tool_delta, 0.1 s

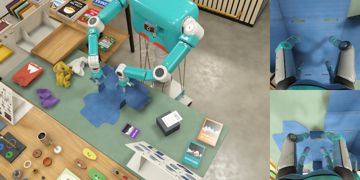R -381 1396 1051, -5 100 -5, 100 4 -1, 47, tips 0 -30 123, 30 0 123, 0 30 123, -30 0 123. L -195 1470 1028, 0 100 0, -1 0 -100, 96, tips 0 54 124, 55 0 123, 0 -55 123, -55 0 123. Base. Camera 1501, -7 82 57, 100 8 0

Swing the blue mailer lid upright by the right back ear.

R496498509500500498496t500503499i497500499m500497499r503500499 L498501506500500498501t500500500i500500500m500500500r499500501 B500500500
